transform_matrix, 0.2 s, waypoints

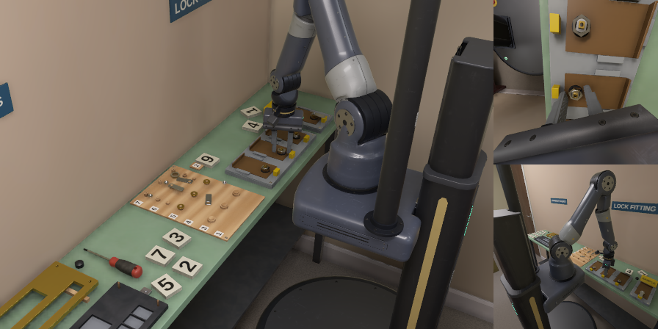R 329 -150 29, -1 0 -100, 94 34 -1, 32. Base. Camera -260 1253 1008, 37 -74 -57, -89 -46 2
matrix: -0.340 0.940 -0.008 0.329 0.940 0.340 0.002 -0.150 0.005 -0.007 -1.000 0.029; gripper: 0.032
base: 0.000 0.000 0.000

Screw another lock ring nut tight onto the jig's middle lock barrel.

matrix: -0.341 0.940 -0.009 0.329 0.940 0.341 0.002 -0.150 0.005 -0.007 -1.000 0.029; gripper: 0.000
